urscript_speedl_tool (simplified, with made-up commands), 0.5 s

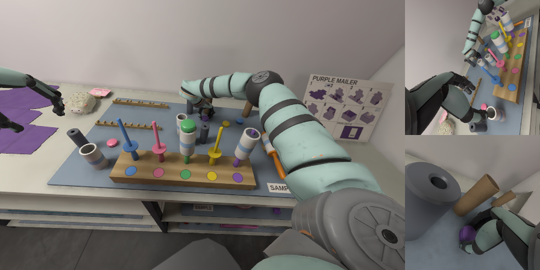R 57 457 556, 0 100 0, 88 0 48, 33, tips 13 17 104, 18 63 105, 3 63 105. L -294 198 201, -1 100 0, -54 -1 -84, 48, tips 13 -9 104, 18 -70 105, 3 -70 105. Base. Head -29 37. Camera 1304, 7 73 68, 100 -10 0

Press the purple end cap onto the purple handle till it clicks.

right: speedl(in_tool([0.001, 0.001, -0.076, 0.00, 0.00, 0.02]), a=5)
right: rq_move(197)
right: set_thumb([0.000, 0.003, 0.000])
right: set_index([0.000, -0.003, 0.000])
right: set_middle([0.002, -0.003, 0.002])
left: speedl(in_tool([-0.044, -0.013, 0.039, 0.00, 0.00, 0.00]), a=5)
left: rq_move(124)
left: set_thumb([0.000, -0.012, -0.001])
left: set_index([0.000, 0.007, 0.000])
left: set_middle([0.000, 0.005, 0.000])
set_base([0.000, 0.000, 0.000])
set_head([0.00, 0.00])
